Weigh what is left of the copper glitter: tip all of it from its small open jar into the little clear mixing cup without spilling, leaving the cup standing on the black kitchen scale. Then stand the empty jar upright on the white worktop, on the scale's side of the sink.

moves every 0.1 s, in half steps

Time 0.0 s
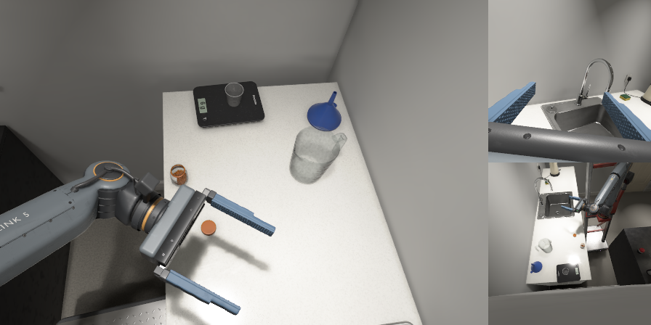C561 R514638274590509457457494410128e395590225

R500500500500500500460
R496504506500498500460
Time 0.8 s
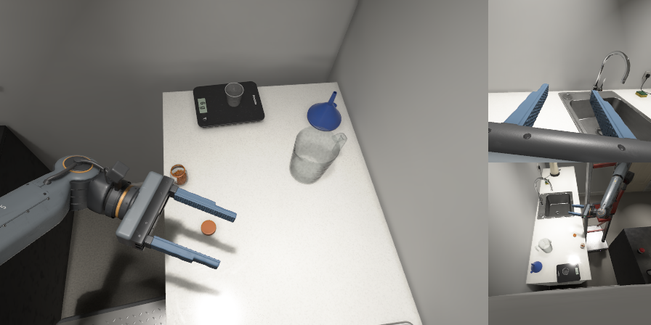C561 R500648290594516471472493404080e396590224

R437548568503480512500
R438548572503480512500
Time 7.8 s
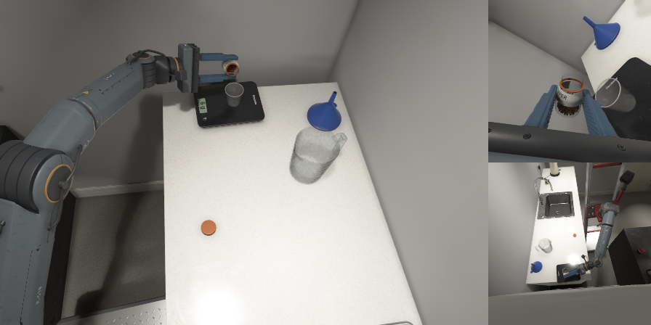C561 R506686433588528538492588454047e418631311

R504508516
hold
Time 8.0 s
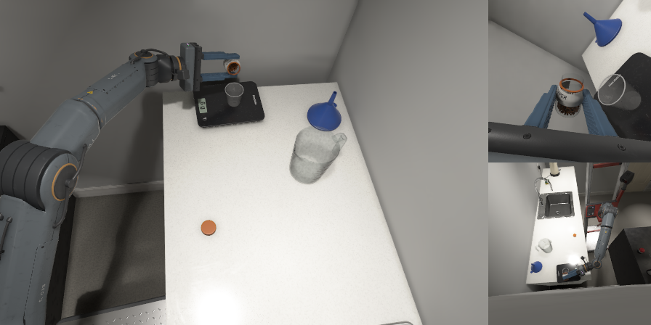C561 R507687436588528538491589456047e419634313

hold
hold
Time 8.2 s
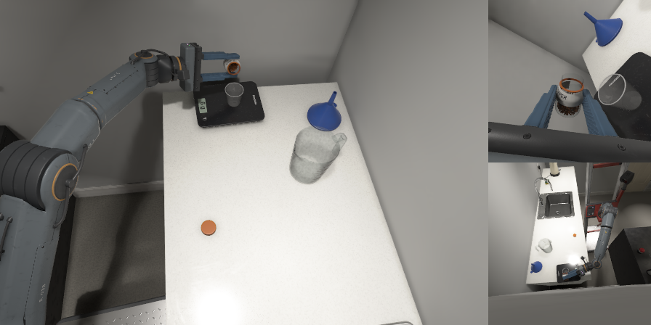C561 R507687436588527538492589456047e419633313

hold
hold
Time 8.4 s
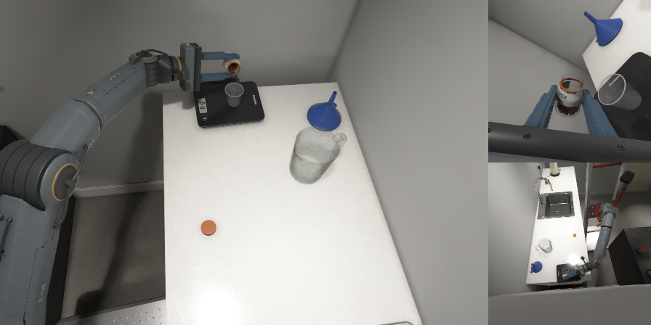C561 R507687436588527539492589456047e419633312

R500500500505500502500
R501500502510502504500
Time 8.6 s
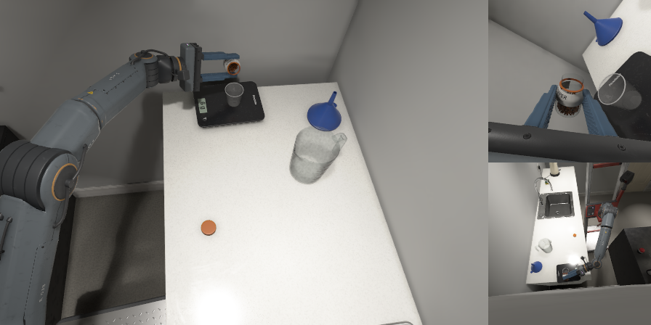C561 R507687436588527539491590457047e419633312

R503502501518506508500
R501504502529510512500
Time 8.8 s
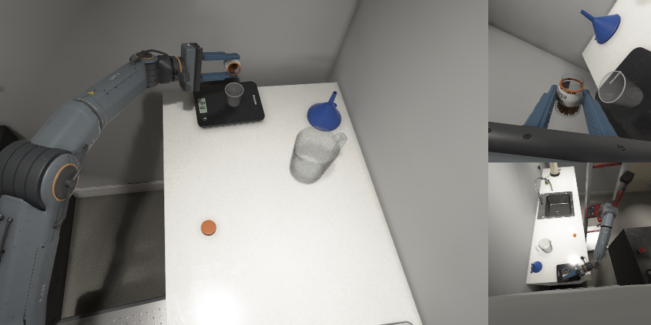C561 R508688437588527539488592463047e419634313

R503504501533510513500
R502504499533510513500
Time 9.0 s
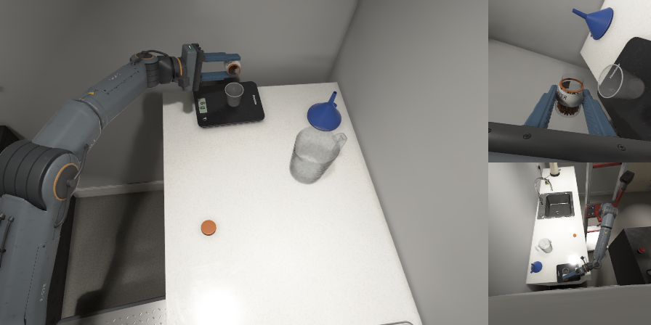C561 R508688437588527539483595473047e419634313

R504504499533510513500
R501502497535508512500
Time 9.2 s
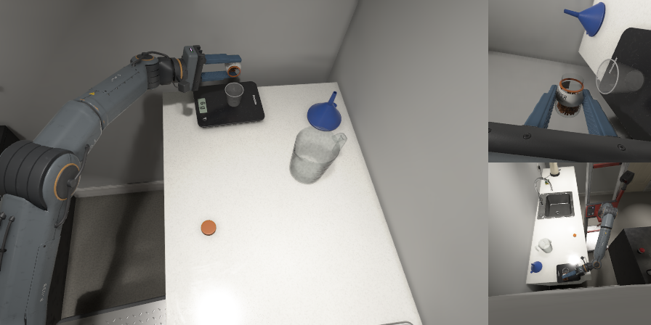C561 R508688437589526539477597489047e419634313

R503504497535508512500
R505502496535510512500
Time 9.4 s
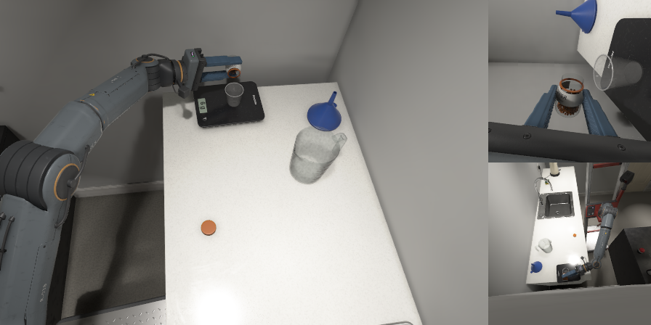C561 R508689436589524539473596503047e419634313

R505504496533510513500
R504502494532508511500
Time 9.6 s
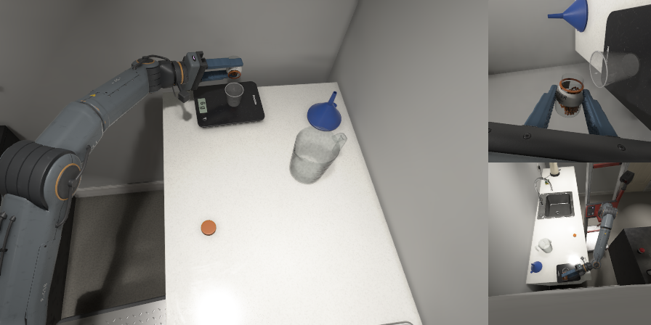C561 R509689436589523539469594516047e420635313

R504500494530506510500
R504500494527506509500
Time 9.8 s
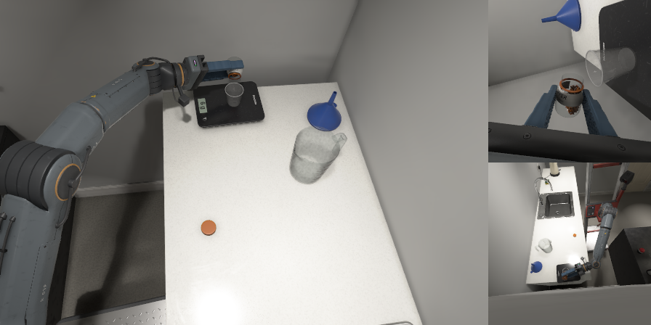C561 R509690435589522539466590528047e420634313

R501498493527506509500
R501500493525506507500
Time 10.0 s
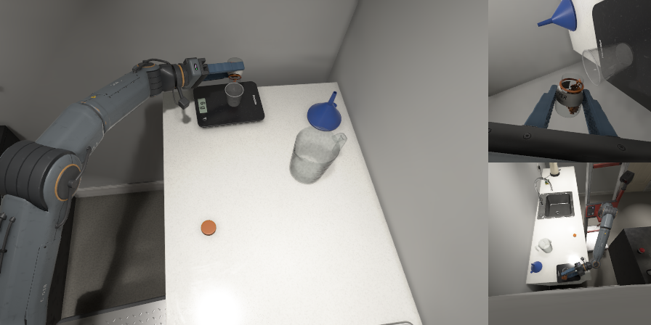C561 R510690434590520539464585538047e420634313

R503498492522504506500
R504500494523504508500
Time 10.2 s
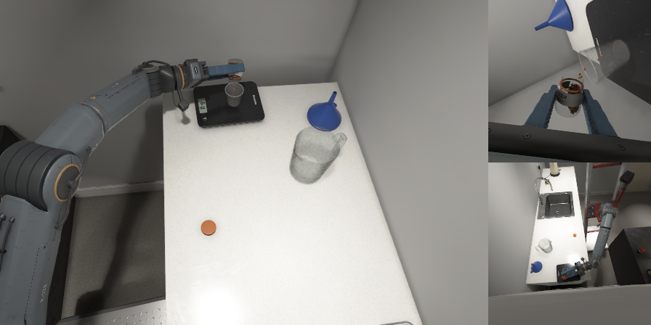C561 R510690434590519539463581546047e420634312

R501498493525504507500
R501500493522504506500
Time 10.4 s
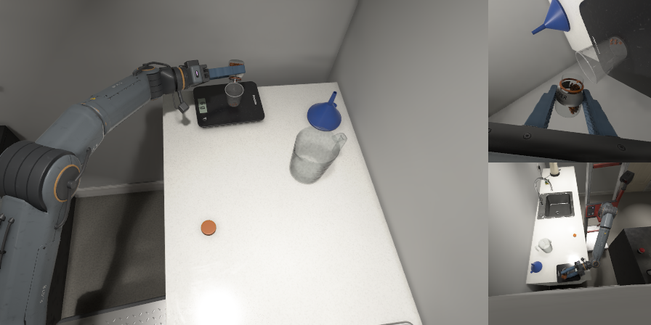C561 R510689433590518540461575554047e420633312

R503498492522504506500
R503498492525504507500
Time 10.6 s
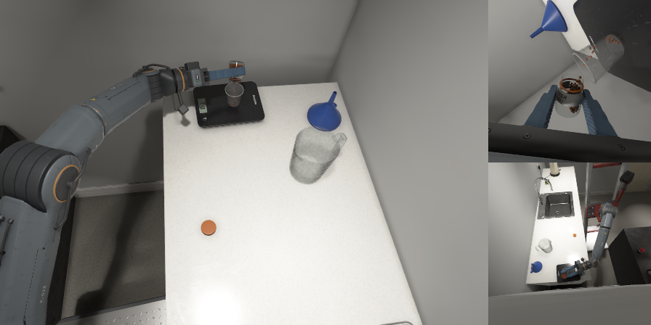C561 R510689432590517540460569561047e420633312

R503498492525504507500
R503498492522504506500
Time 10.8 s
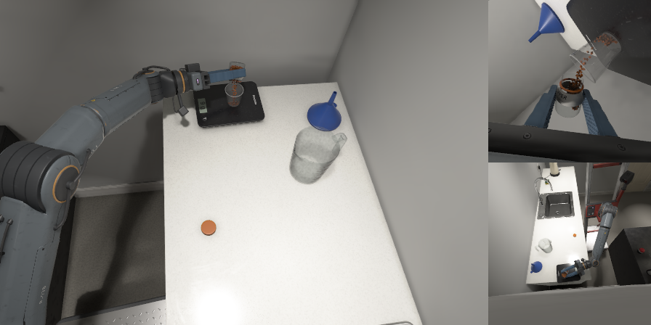C561 R511689431590515540460562568047e420632311

R501498491522504506500
R501498491525504507500
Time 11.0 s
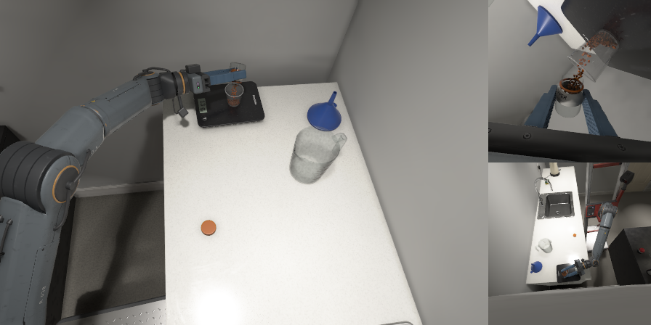C561 R511689431591514540459557572047e420632311

R501498491526504507500
R503500490526504507500
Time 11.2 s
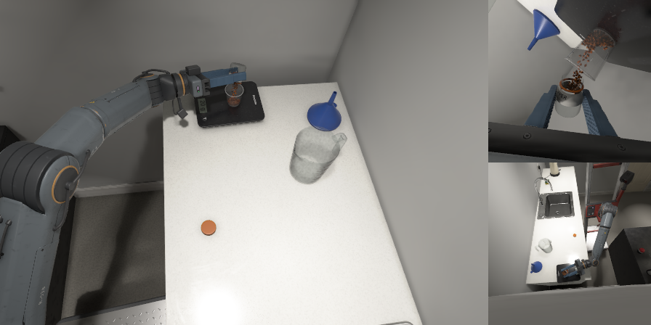C561 R511689429591512540459546579047e420632311

R503498490529504508500
R502498488532502509500
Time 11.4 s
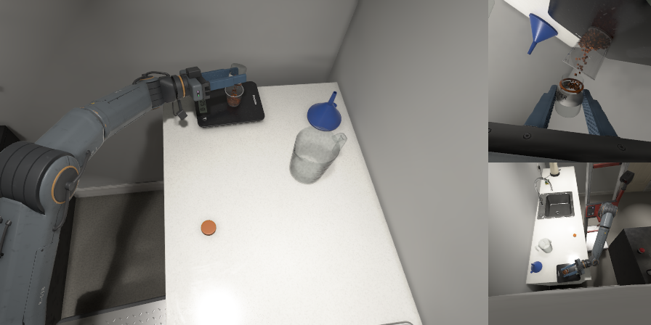C561 R511689429591511540459539583047e420631311

R500498489533502508500
R501498491532502509500
